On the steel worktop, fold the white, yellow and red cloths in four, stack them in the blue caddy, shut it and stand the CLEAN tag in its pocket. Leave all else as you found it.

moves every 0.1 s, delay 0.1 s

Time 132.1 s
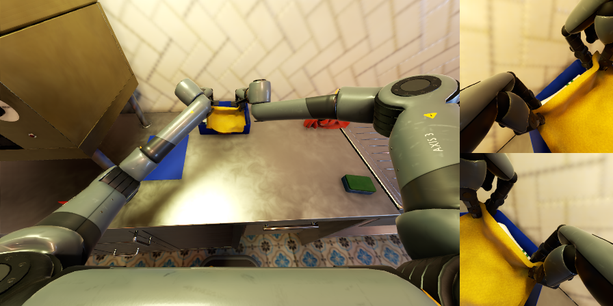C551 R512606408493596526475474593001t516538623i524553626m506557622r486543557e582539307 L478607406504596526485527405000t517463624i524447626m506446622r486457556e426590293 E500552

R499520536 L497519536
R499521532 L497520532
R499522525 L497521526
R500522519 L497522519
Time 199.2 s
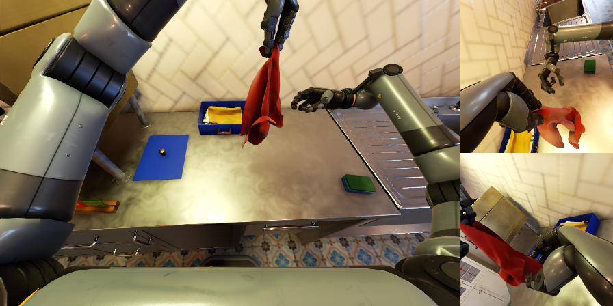C551 R560570356420514441442511581027t517526623i526570624m506570624r487540566e615569275 L527532353494598479418483446000t514461624i524450624m506451625r486457556e443527310 E500552

R491499498501493501500i500500501m500500501 L498503495500509500500
R489500498501492501500m500501500 L498504494500511500500
R488500498501491501500i500499500 L498504493500514500500
R486501497501490501500 L498505492500515500500
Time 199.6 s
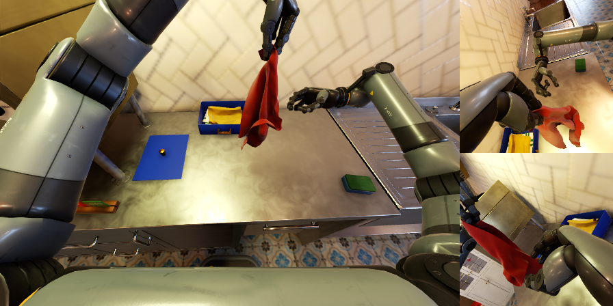C551 R557570355426513434435509575029t517524624i526570625m506570625r487540567e612570280 L526533351491598480411483457000t513461624i524450624m506451625r486457556e443528311 E500552

R484500497501489501500 L498505492499516500500
R483500496501488501500 L497505491499518501500
R483500496501488501500 L497506491500518501500
R483500497501488501500 L497506491500517500500
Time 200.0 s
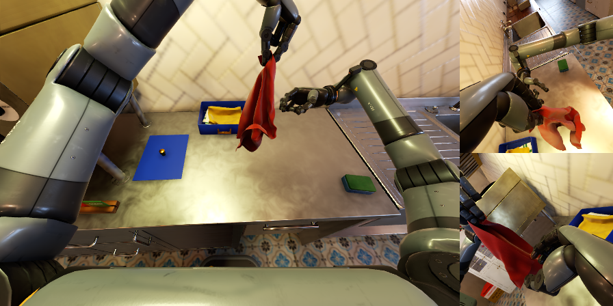C551 R549570353439513422422507562030t517524624i526570625m506570624r487540567e604571288 L525536347485597483403482484000t513461624i524451624m506451625r486457556e445531311 E500552

R483500497501488501500 L498505491500517500500e501500500
R484500496501489501500 L497505491500517500500e501500500
R486500496501490501500 L497505492500516500500
R488500497501491501500 L498504493499513500500
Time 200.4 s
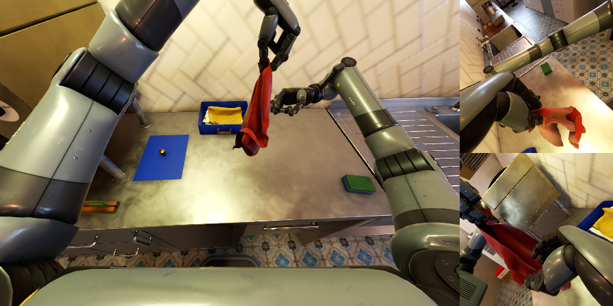C551 R544571351452513413413505549030t517524624i526570625m506570624r487540567e598571293 L524538344482598487402483506000t513461624i524451624m506451625r486457556e445532311 E500552

R489500498501493501500 L499503494499511500500
R491500498500494501500 L499503495500509500500e498496499
R493500498500495501500 L499503496500507500500e497493499
R495499498501497500500 L499501497500505501500e500495499
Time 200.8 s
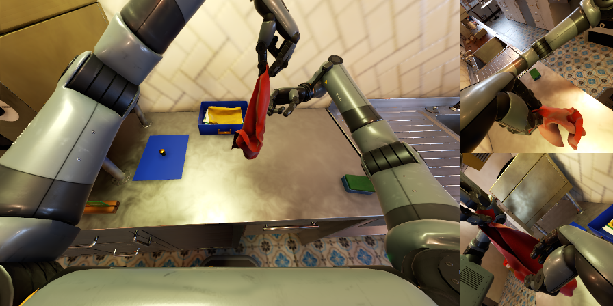C551 R539571350462513408408503538030t517524624i526570625m506570624r487540567e592570298 L523540341480598490404483524000t513461624i524451624m506451625r486457556e446532311 E500552

R497499499501498500500 L499500498500503501500
R499500500 L500500498500502500500
hold
hold
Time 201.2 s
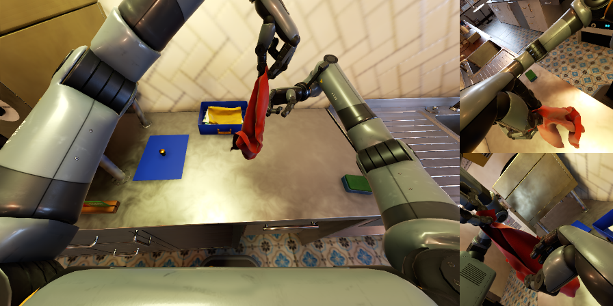C551 R538571350466514407406502535030t517524624i526570625m506570624r487540567e590570299 L523540340479597492406482529000t513461624i524451624m506451625r486457556e446531311 E500552

hold
hold
hold
hold
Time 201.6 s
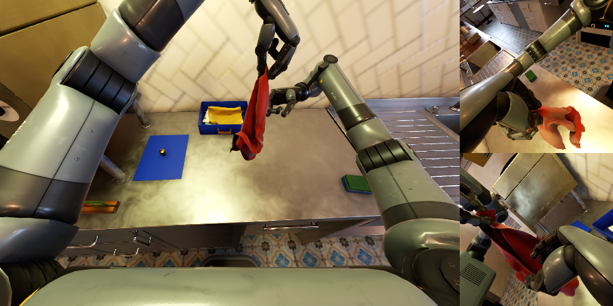C551 R538571350465514407406502535030t517524624i526570625m506570624r487540567e590570299 L523540340479597492406483529000t513461624i524451624m506451625r486457556e446531311 E500552

R500499499
hold
hold
hold
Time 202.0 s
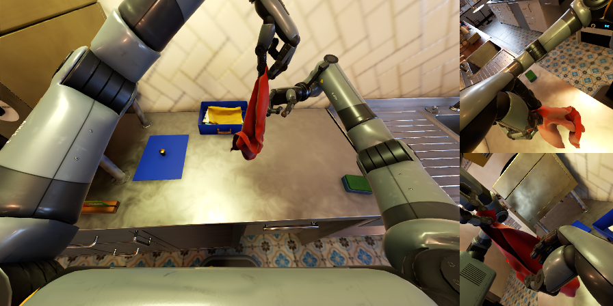C551 R538571350465514407406502535030t517524624i526570625m506570624r487540567e591570299 L523540340479597492406483529000t513461624i524451624m506451625r486457556e446531311 E500552

hold
hold
hold
hold
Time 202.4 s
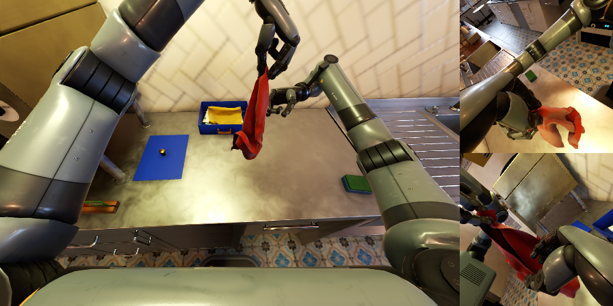C551 R538571350465514407406502535030t517524624i526570625m506570624r487540567e591570299 L523540340479597492406483529000t513461624i524451624m506451625r486457556e446531311 E500552

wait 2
R496495494
R492489489
R492487488
R493487487
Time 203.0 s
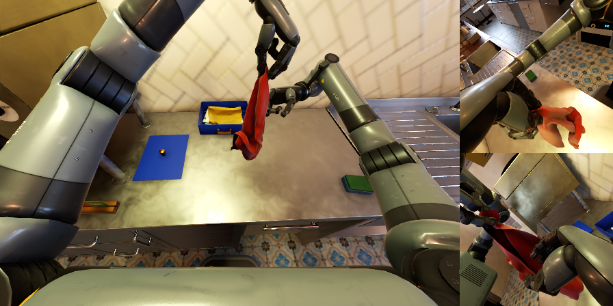C551 R536568347465514407406502535030t517524624i526570625m506570624r487540567e593571297 L523540340479597491406483529000t513461624i524451624m506451625r486457556e446531311 E500552

R493489486
R494492485
R496495485e512501491
R497499485
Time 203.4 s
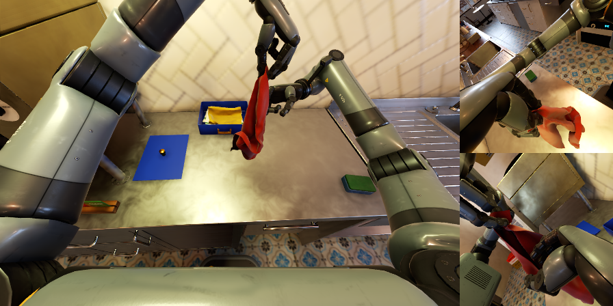C551 R533563341466514407406502535030t517524624i526570625m506570624r487540567e599572292 L523540340479597491406483529000t513461624i524451624m506451625r486457556e446531311 E500552

R498503486
R499508488
R499513491
R499516494
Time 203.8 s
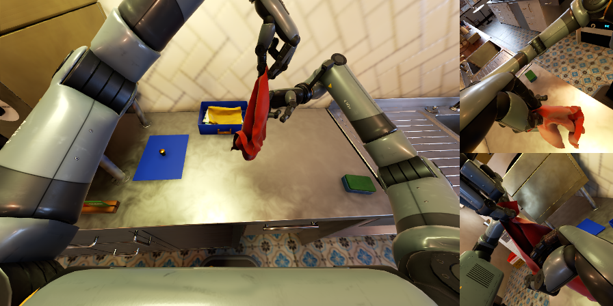C551 R532565336465514407406502535030t517524624i526570625m506570624r487540567e601574289 L523540340479597492406483529000t513461624i524451624m506451625r486457556e446531311 E500552

R499518495
R499519495
R499518494
R499517494
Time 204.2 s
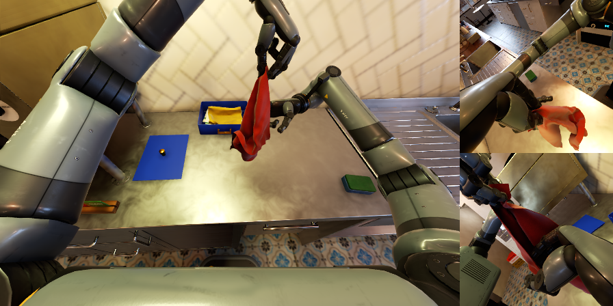C551 R532573333465514407406503535030t517524624i526570625m506570624r487540567e602577286 L523540340479597491406483529000t513461624i524451624m506451625r486457556e446531311 E500552

R499511496
hold
hold
hold
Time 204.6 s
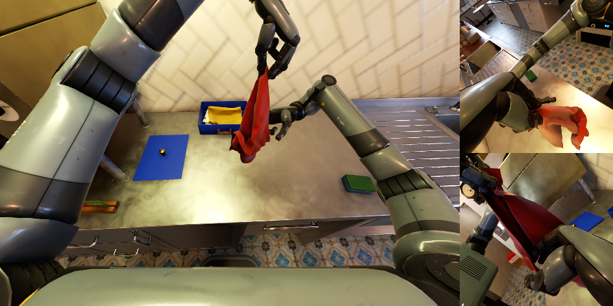C551 R532578331465514407406503535030t517524624i526570625m506570624r487540567e602580285 L523540340479597492406483529000t513461624i524451624m506451625r486457556e446531311 E500552

hold
hold
hold
hold
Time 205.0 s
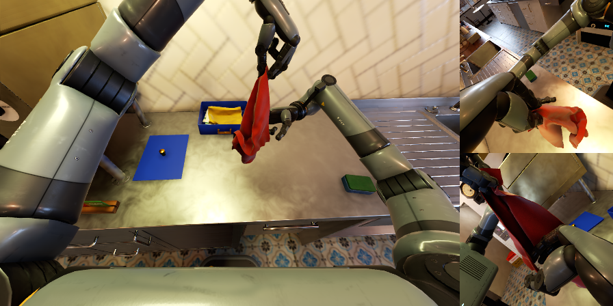C551 R532578331465514407406503535030t517524624i526570625m506570624r487540567e602580285 L523540340479597492406483529000t513461624i524451624m506451625r486457556e446531311 E500552

hold
hold
hold
hold
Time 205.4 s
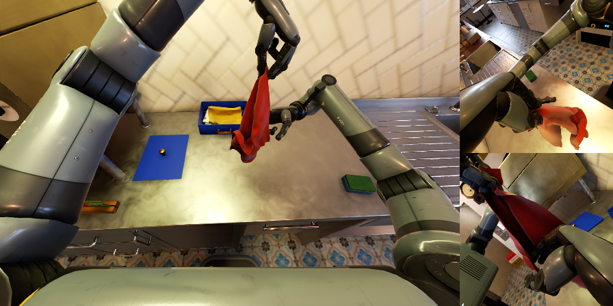C551 R532578331465514407406503535030t517524624i526570625m506570624r487540567e602580285 L523540340479597492406483529000t513461624i524451624m506451625r486457556e446531311 E500552

hold
hold
hold
hold
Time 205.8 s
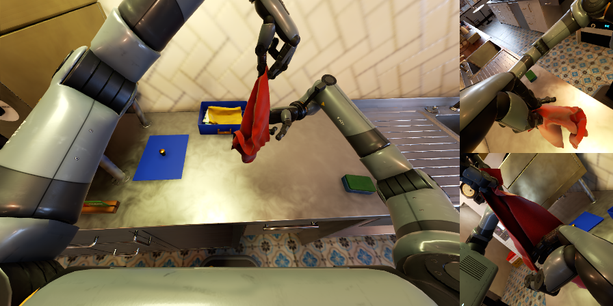C551 R532578332465514407406503535030t517524624i526570625m506570624r487540567e602580285 L523540340479597492406483529000t513461624i524451624m506451625r486457556e446531311 E500552

hold
hold
R500500500500501500500
R500500498500507500500
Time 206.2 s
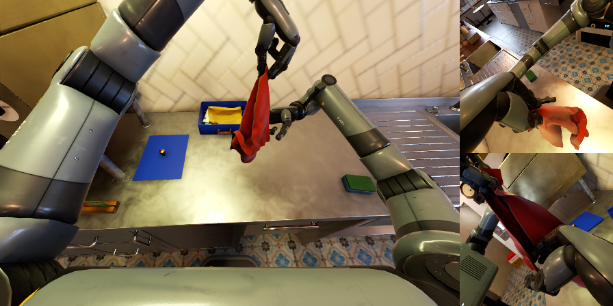C551 R532578331465514407406503535030t517524624i526570625m506570624r487540567e602580285 L523540340479597492406483529000t513461624i524451624m506451625r486457556e446531311 E500552

R500499495500513500500
R500499494500517500500e523499472
R500499494500518500500e523497470
R499499494499517500500e521497469
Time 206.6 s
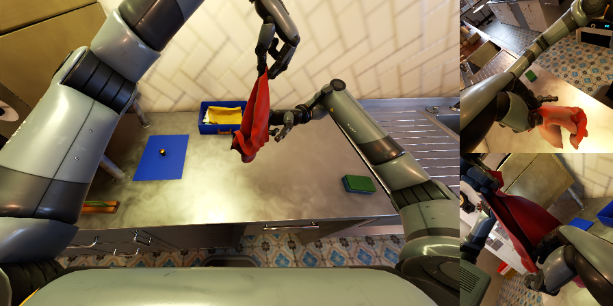C551 R531577330450514414414502551030t517524624i526570625m506570624r487540567e609580277 L523540340479597491406483529000t513461624i524451624m506451625r486457556e446531311 E500552

R499500494499517500500
R499500494500517500500e516501467
R499499494500516500500e511505469
R499499496500510500500e505505480
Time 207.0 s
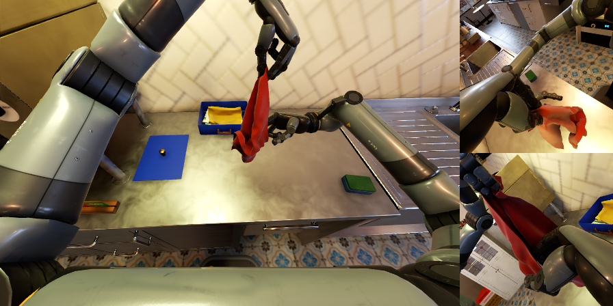C551 R530577328430514430430503571030t517524624i526570625m506570624r487540567e617579263 L523540340479597491406483529000t513461624i524451624m506451625r486457556e446531311 E500552

hold
hold
hold
hold
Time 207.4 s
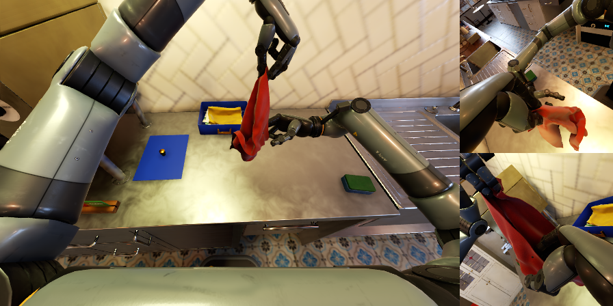C551 R529577328424514437436503577030t517524624i526570625m506570624r487540567e618580258 L523540340479597492406483529000t513461624i524451624m506451625r486457556e446531311 E500552

hold
hold
hold
hold
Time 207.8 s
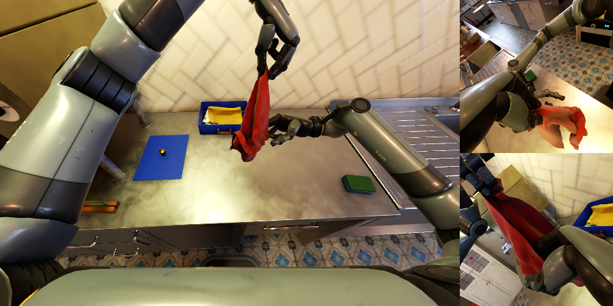C551 R529577328424514437436503577030t517524624i526570625m506570624r487540567e618580258 L523540340479597492406483529000t513461624i524451624m506451625r486457556e446531311 E500552

hold
hold
hold
R499499500t500502500i500497500m500499500
R498500501t500505500i499494500m500495500
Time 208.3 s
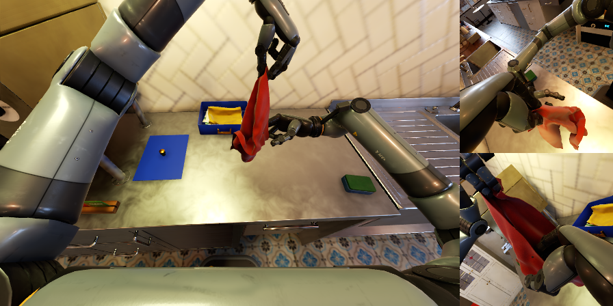C551 R529577328424514437436503577030t517524624i526570625m506570624r487540567e618580258 L523540340479597492406483529000t513461624i524451624m506451625r486457556e446531311 E500552

Rt500505500i499494500
R498500502t500505500i499493500m500495500
Rt500504500i499493500m500495500
R498500501t500504500i499493499m500495500
